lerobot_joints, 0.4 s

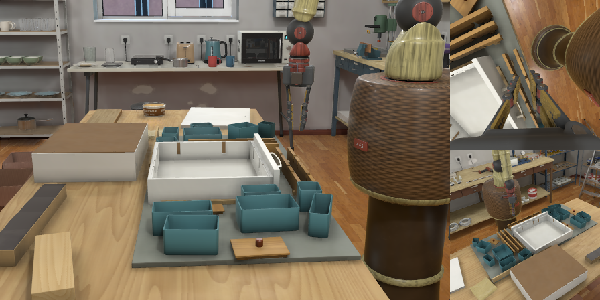R joints 33 6 42 122 -2 10 -83, 310 -182 156, -1 0 -100, -79 61 0, 22. Torso joints 364. Base. Camera 1141 1201 509, -38 -89 -27, -92 39 0
{"j1.pos": 32.8, "j2.pos": 6.4, "j3.pos": 41.9, "j4.pos": 121.8, "j5.pos": -2.3, "j6.pos": 10.0, "j7.pos": -83.1, "grip.pos": 17, "t1.pos": 363.6, "forward.pos": 0.0, "left.pos": 0.0, "turn_left.pos": 0.0}

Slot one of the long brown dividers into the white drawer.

{"j1.pos": 18.2, "j2.pos": 11.0, "j3.pos": 45.1, "j4.pos": 119.6, "j5.pos": 4.2, "j6.pos": 4.0, "j7.pos": -89.2, "grip.pos": 17, "t1.pos": 363.6, "forward.pos": 0.1, "left.pos": 0.1, "turn_left.pos": 0.0}
